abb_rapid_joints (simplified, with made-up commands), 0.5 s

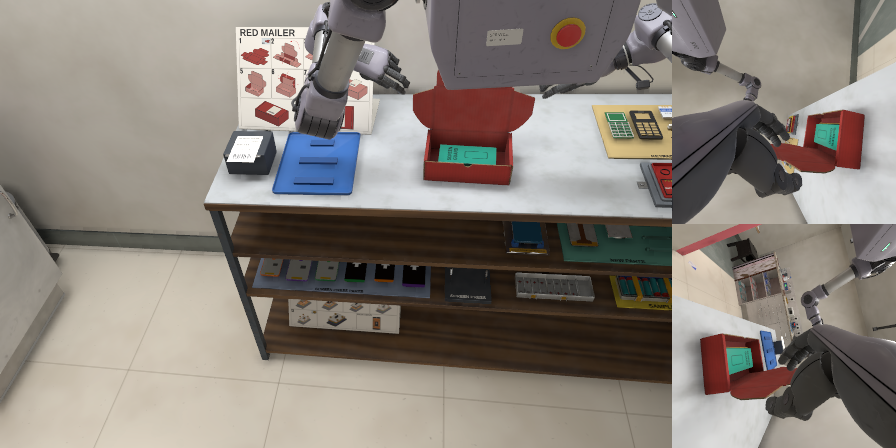R joints -13 36 117 96 -78 -116, 344 -204 221, 44 51 -74, -50 82 27, 50, tips 15 15 125, 23 79 125, 5 79 126, -11 40 66, -27 38 60. L joints 8 21 99 89 -107 -123, 404 186 220, 27 -61 -74, 72 64 -27, 50, tips 15 -15 124, 23 -79 125, 5 -79 125, -11 -40 66, -27 -38 59. Torso joints 673. Base. Camera -842 209 987, 70 10 -71, 5 -99 -9
T_ROB_R: MoveAbsJ [-13.1,35.8,117.2,96.3,-77.5,-116.3], v10, fine, tool0;
T_ROB_R: g_MoveTo 49.7;
T_ROB_R: Set_thumb [15.3,14.7,124.6];
T_ROB_R: Set_index [23.4,79.5,125.2];
T_ROB_R: Set_middle [5.0,79.4,125.6];
T_ROB_R: Set_ring [-11.3,39.9,66.1];
T_ROB_R: Set_little [-27.1,37.7,60.0];
T_ROB_L: MoveAbsJ [8.4,21.3,98.6,89.4,-106.8,-122.6], v10, fine, tool0;
T_ROB_L: g_MoveTo 49.8;
T_ROB_L: Set_thumb [15.0,-14.5,124.3];
T_ROB_L: Set_index [23.4,-79.4,125.4];
T_ROB_L: Set_middle [5.0,-79.3,125.3];
T_ROB_L: Set_ring [-11.3,-39.7,66.3];
T_ROB_L: Set_little [-27.0,-37.6,59.4];
Set_torso [673.0];
Set_base [0.0,0.0,0.0];

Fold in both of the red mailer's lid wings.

T_ROB_R: MoveAbsJ [-5.2,18.6,108.8,84.7,-86.8,-113.6], v150, fine, tool0;
T_ROB_R: g_MoveTo 49.9;
T_ROB_R: Set_thumb [15.4,14.4,124.6];
T_ROB_R: Set_index [23.2,79.8,125.9];
T_ROB_R: Set_middle [5.0,79.5,125.6];
T_ROB_R: Set_little [-27.1,37.7,60.1];
T_ROB_L: MoveAbsJ [11.6,9.7,91.3,79.3,-107.6,-122.0], v150, fine, tool0;
T_ROB_L: g_MoveTo 50.0;
T_ROB_L: Set_thumb [15.1,-14.3,124.3];
T_ROB_L: Set_index [23.6,-79.6,125.4];
T_ROB_L: Set_ring [-11.5,-40.5,66.4];
